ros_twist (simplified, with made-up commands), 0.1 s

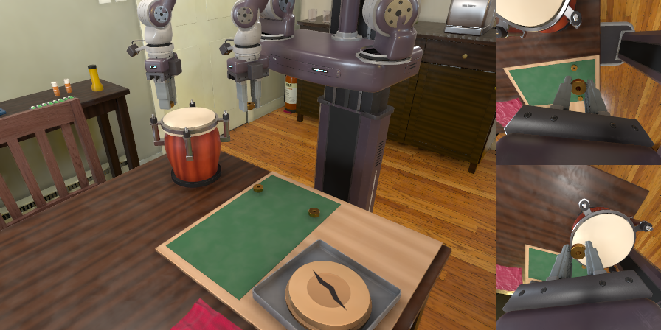R 456 -198 259, 1 1 -100, -82 -57 -1, 28. L 308 -33 255, 0 2 -100, -98 20 1, 28. Base. Camera 895 634 597, -56 -65 -51, -75 67 -3

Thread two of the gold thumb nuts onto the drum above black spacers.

right_twist: {linear: {x: 0.051, y: -0.204, z: 0.002}, angular: {x: -0.02, y: -0.01, z: 1.53}}
right_gripper: {position: 0.020}
left_twist: {linear: {x: 0.005, y: -0.275, z: -0.001}, angular: {x: -0.04, y: -0.06, z: 1.73}}
left_gripper: {position: 0.020}
cmd_vel: {linear: {x: 0.000, y: 0.000}, angular: {z: 0.00}}
